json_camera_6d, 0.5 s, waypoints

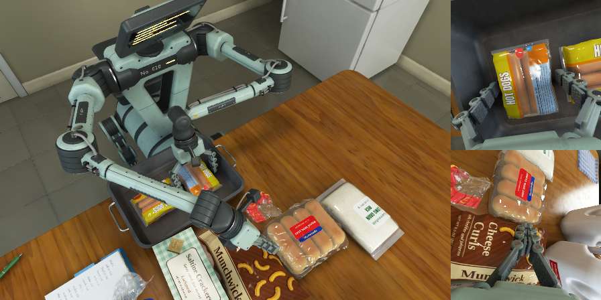R 114 239 772, 63 49 60, 46 38 -80, 0. L -89 97 1008, 15 75 64, -81 46 -35, 114. Camera 881, 1 -60 -80
{"right": {"position": [0.114, 0.239, 0.772], "rotation": [0.622, -0.783, -0.010, 0.464, 0.378, -0.801], "gripper": 0.000}, "left": {"position": [-0.089, 0.097, 1.008], "rotation": [0.560, 0.471, -0.681, -0.815, 0.461, -0.352], "gripper": 0.114}}

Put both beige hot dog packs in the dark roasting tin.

{"right": {"position": [0.113, 0.240, 0.773], "rotation": [0.623, -0.782, -0.010, 0.458, 0.375, -0.806], "gripper": 0.000}, "left": {"position": [-0.089, 0.084, 0.991], "rotation": [0.560, 0.472, -0.681, -0.815, 0.460, -0.351], "gripper": 0.113}}
